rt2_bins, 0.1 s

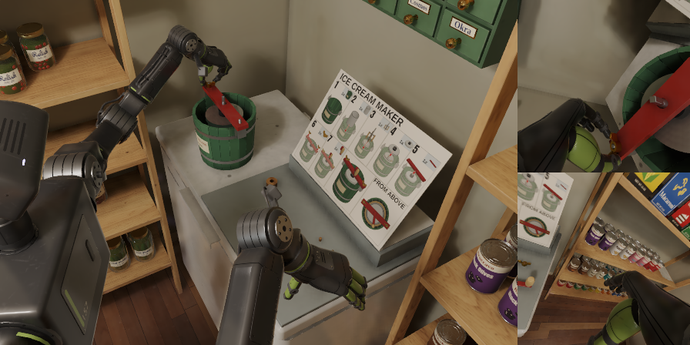R 523 -52 1147, 0 0 -100, 100 0 0, 96, tips 15 -12 123, 21 106 124, 4 106 125, -13 107 122, -28 104 102. L 323 785 1072, -15 34 -93, -91 -41 0, 38, tips 17 -10 125, 21 -48 122, 4 -79 125, -13 -79 122, -27 -81 109. Base. Camera 384 -481 1852, 5 72 -69, 100 -7 0

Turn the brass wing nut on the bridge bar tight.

0 128 128 128 128 128 128 0 128 128 128 128 128 128 128 128 128 128 128 128 128 128 128 131 121 137 127 128 128 148 127 125 128 128 121 129 128 129 128 128 129 128 128 129 128 128 128 128
